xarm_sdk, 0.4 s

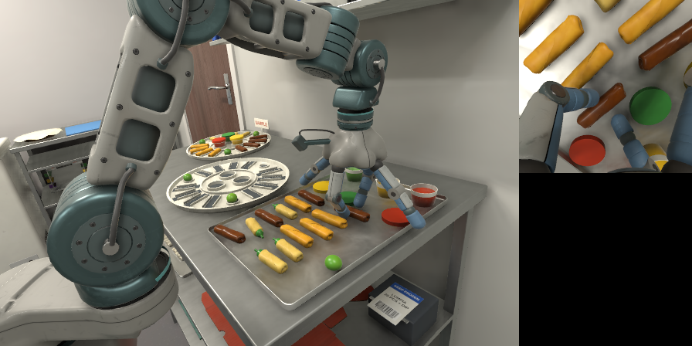R 593 -127 26, -1 6 -100, 100 10 0, 28, tips 0 -24 157, 124 0 138, 0 23 157, -124 0 138. Base. Camera 187 -472 320, 48 80 -37, 82 -56 -14
arm.set_servo_cartesian([592.9, -127.2, 26.0, -179.9, -3.2, 95.6])
arm.set_gripper_position(149)
arm.move_thumb(0.0, -23.6, 157.2)
arm.move_index(123.6, 0.0, 138.3)
arm.move_middle(0.0, 23.4, 157.1)
arm.move_ring(-123.8, 0.0, 138.2)
base.move(0.0, 0.0, 0.0)

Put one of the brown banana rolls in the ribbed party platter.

arm.set_servo_cartesian([591.8, -128.1, 23.4, -180.0, -3.2, 95.6])
arm.set_gripper_position(142)
arm.move_thumb(0.0, -21.6, 157.2)
arm.move_index(123.5, 0.0, 138.3)
arm.move_middle(0.0, 21.5, 157.1)
arm.move_ring(-123.4, 0.0, 138.4)
base.move(0.1, 0.0, 0.0)
